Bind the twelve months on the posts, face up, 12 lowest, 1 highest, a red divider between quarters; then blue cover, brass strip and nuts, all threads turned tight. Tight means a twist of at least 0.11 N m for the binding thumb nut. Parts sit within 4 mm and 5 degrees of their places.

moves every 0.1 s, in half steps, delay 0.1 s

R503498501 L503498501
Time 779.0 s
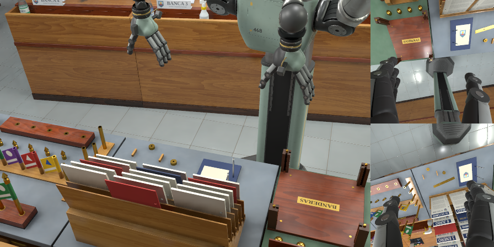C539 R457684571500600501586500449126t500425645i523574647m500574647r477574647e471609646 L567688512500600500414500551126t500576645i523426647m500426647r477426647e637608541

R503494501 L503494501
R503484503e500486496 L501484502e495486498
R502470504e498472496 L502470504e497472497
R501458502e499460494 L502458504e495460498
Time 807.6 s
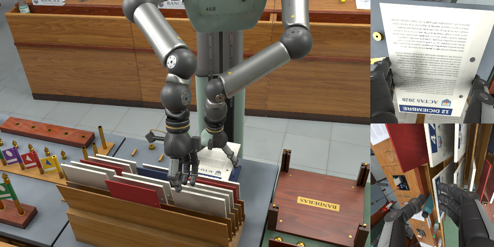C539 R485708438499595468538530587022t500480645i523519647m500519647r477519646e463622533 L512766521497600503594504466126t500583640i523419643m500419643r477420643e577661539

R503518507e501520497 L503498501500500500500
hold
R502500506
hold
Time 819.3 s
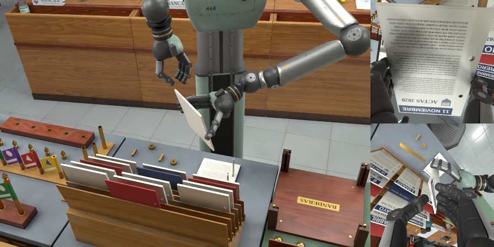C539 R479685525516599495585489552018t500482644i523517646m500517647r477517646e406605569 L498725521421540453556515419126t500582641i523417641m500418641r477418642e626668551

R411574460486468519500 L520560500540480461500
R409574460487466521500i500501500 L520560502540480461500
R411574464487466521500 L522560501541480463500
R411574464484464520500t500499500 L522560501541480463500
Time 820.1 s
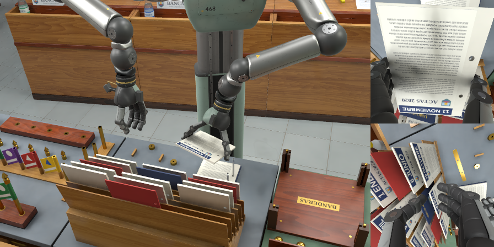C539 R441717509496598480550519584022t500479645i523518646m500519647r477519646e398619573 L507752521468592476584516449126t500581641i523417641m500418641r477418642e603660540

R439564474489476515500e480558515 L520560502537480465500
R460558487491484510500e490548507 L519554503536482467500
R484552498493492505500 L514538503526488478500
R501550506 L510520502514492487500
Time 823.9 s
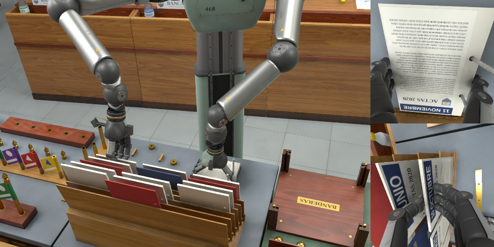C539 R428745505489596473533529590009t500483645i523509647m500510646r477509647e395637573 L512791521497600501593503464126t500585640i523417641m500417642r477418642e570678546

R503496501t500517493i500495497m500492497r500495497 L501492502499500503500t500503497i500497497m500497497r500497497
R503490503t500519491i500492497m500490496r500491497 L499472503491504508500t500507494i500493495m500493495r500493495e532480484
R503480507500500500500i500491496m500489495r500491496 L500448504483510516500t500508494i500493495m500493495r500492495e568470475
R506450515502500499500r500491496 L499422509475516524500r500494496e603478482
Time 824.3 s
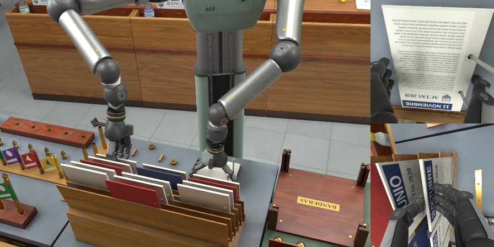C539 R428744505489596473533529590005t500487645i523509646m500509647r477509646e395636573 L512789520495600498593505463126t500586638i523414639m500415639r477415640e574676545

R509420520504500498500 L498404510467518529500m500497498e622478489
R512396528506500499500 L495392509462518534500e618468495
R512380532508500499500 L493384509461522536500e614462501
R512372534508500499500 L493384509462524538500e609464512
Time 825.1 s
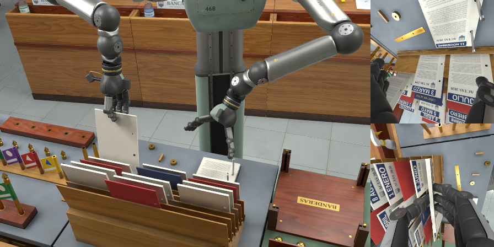C539 R433704516494598482535519592001t500490643i523509646m500509646r477509646e392622582 L508744523445574461572517432126t500592634i523409635m500409636r477409636e620663546

R605448516519538488500e565408448 L494388507460524539500e567504541
R622470511518546486500e573432436 L493396505458524540500e554514540
R627482507517548484500e568460434 L493408503460522539500e538522534
R629488506517550484500e564478436 L491436504461520536500e521534528
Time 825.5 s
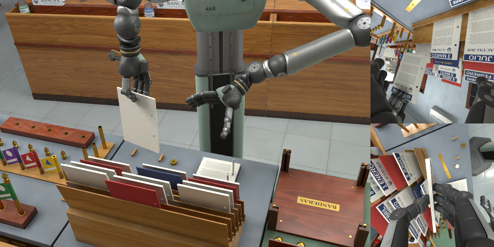C539 R454691519499600495558505581001t500490643i523509646m500508647r477509646e404604573 L506720524422544455555512417126t500592634i523409635m500409636r477409636e635663554

R627488507515548485500e563488438 L490466502464520533500
R621490507515544485500e556494448 L493488503473514524500
R607490506513540486500 L497498503485508515500
R572492506509528490500 L500500504492504508500
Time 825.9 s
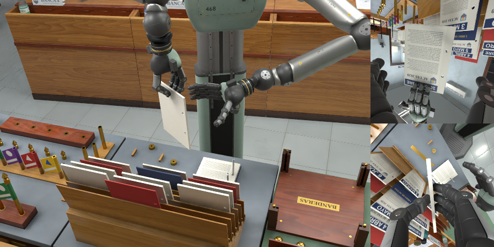C539 R481688519510599505582489556001t500490643i523509646m500508647r477509646e417600561 L504710524410514459542502409126t500592634i523409635m500409636r477409636e638669558

R536494504504516494500t500511495m500488494r500491496
R515496504 L497500503
hold
R501498502499500498500
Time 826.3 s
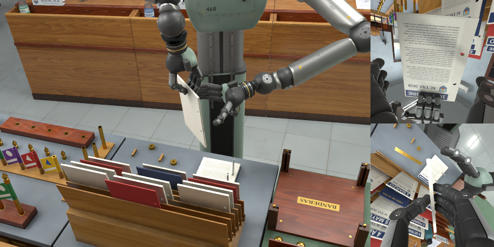C539 R492688520515599508589483543000t500490643i523509646m500508647r477509646e421601557 L504710524409510460540501408126t500592634i523409635m500409636r477409636e637671559

hold
hold
L496500500
L486500497500498500500
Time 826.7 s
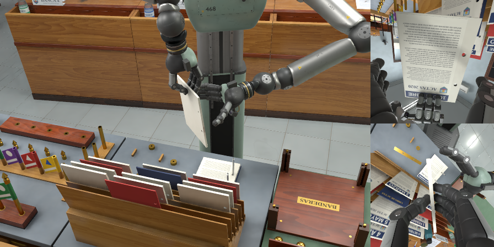C539 R492688520516598507589483543000t500490643i523509646m500508647r477508646e421601557 L503710524409510460540501408126t500592634i523409635m500409636r477409636e637671559

L473500492499496498500
L465502489i500501501m500501501r500501501
Rt500511496m500487493 L467502490t500497503i500504503m500504503r500504503
L475500491500498500500t500493506i500508506m500508506r500508506
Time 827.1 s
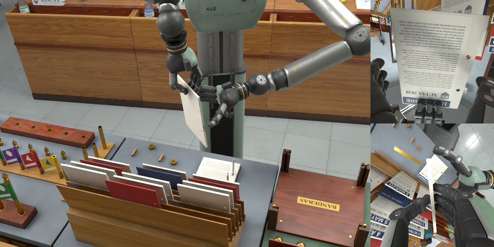C539 R492688520516598507589483543000t500490643i523509646m500508647r477508646e421601557 L498711522410511459541500409126t500592634i523409635m500409636r477409636e633673556

L488500497t500490507i500510507m500510507r500510507
Lt500497502i500504503m500501501r500501501
L502498504t500491505i500504502m500504502r500504502
Lt500485507i500506503m500507503r500507503
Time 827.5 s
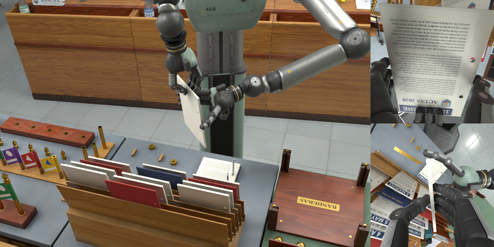C539 R492688520516598507589483543000t500489643i523508646m500508646r477508646e421601557 L495711520410511458542500409126t500586639i523417641m500416641r477416641e629674555

Lt500478509i500511504m500512505r500512505
Li500511505
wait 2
R502500504t500507498i500495498m500492497r500495498 L502500504
R502502504t500501500i500499500m500499500r500499500 L502504504i500511504m500510504
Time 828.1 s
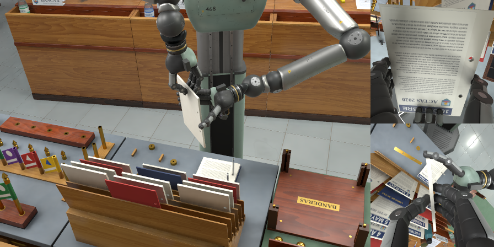C539 R492688520516599507589483543000t500489643i523508646m500508646r477508646e421601557 L495711520410511458542500409126t500582641i523418642m500419642r477419642e629674555

R501498502t500499500i500501500m500501500r500501500
R499486503 L501504502501498497500
R498464501t500499499i500501499m500501499r500501499 L505512502509494490500
R498450494498498501500i500501500r500501500 L510524504517490484500
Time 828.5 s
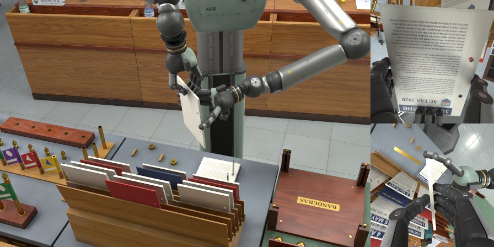C539 R492687520516598507589483543004t500487644i523509646m500509647r477509646e421601557 L495712520410512458543500410126t500582641i523419642m500419642r477419642e629675555

R502474480495490504500t500497499i500504500m500504500r500504500 L515540504527486476500e499476487
R511508459492482508500t500493501i500508501m500509501r500508501 L517554504535482470500e491466478
R519544433488474514500i500508500r500508500 L520560500540480466500
R528564412485466515500m500506500r500506500e588504445 L522564500541480463500t500483507i500511505
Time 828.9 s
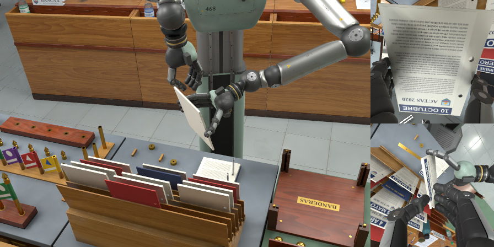C539 R492683513511599504585488551013t500484644i523514646m500514646r477514646e429598553 L498723521421539453554511417126t500582641i523419642m500419642r477419642e628669551

R531574404481462517500t500497501i500504500m500503500e594512445 L522562501541478463500
R528576403479460518500e593524447 L520562502541478463500
R527574406479460518500e591534453 L520562502541478463500
R527574406478460516500t500499500e590540457 L520562502540478461500
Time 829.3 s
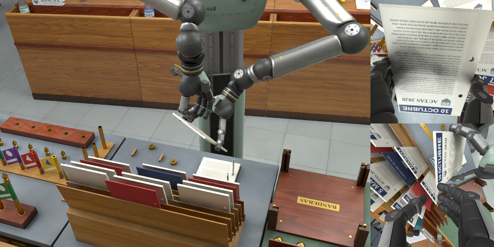C539 R497698494500600495570503571020t500481645i523519646m500518647r477518646e444600545 L502736521439567457568517429126t500582641i523419642m500419642r477419642e620664546

R527574406478460516500e580560459 L520562502540478461500
R526574408480462515500e576570463 L520564500543478462500
R523568423482468514500e564568471 L520566500543478462500
R521558441485474511500e545564479 L518562501541478463500
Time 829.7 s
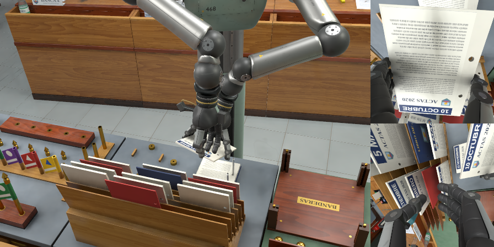C539 R503716471491597479542523588021t500480645i523519646m500518647r477518646e465614535 L508752520470592476585514449126t500582641i523419642m500419642r477419642e597662539

R512556471490484507500e526558485 L517560504538480466500
R506556498 L515552504533482471500t500484506r500510504
R504546509 L510532504522488480500
R504534509 L506514504511494489500
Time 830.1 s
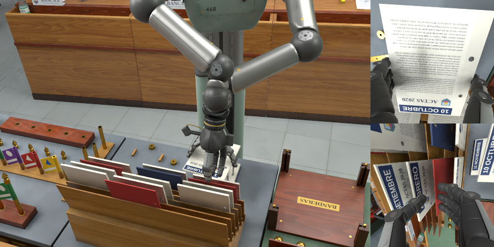C539 R505727465489596473533529590021t500480645i523519646m500518647r477518646e468622533 L511764521492600497593506463126t500582641i523419642m500419642r477419642e583665540

R503518507 L504504500505498496500
hold
hold
R501498502
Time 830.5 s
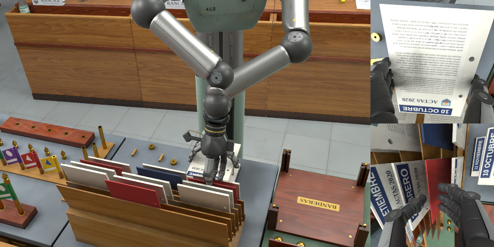C539 R505732466489595472533530590021t500480645i523519646m500518647r477518646e468625532 L512766521497600503594503466126t500582641i523419642m500419642r477420642e578666540

hold
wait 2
R502502504 L501500502
R503504503 L503504501
R503506501500498500500 L503506503
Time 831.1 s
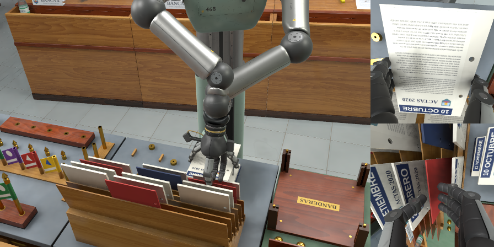C539 R505733466489596472533530590021t500480645i523519646m500518647r477518646e468626532 L512767521497600503594504466126t500582641i523419642m500419642r477420642e578666540

R501508502 L502508504
R502510504 L502510504
R502510504 L501510502
R502508504 L501508502
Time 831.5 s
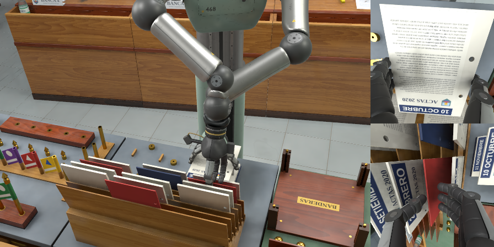C539 R506735465490596472532530590021t500480645i523519646m500518647r477518646e468627532 L512769521497600503594504466126t500582641i523419642m500419642r477420642e577667541

R502508504 L501508502
R503506501e497520499 L502506504
Re495524498 L502504504
hold
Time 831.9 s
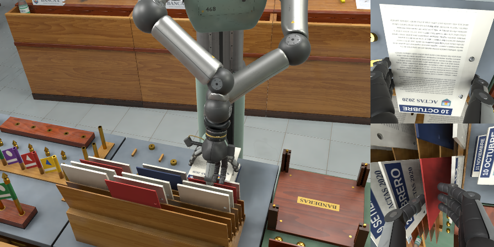C539 R506737465490596472532530590021t500480645i523519646m500518647r477518646e468629532 L512771521497600503594504466126t500582641i523419642m500419642r477420642e577668541

hold
R502498504
hold
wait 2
Rt500502500i500498500m500497500r500498500 L501512502
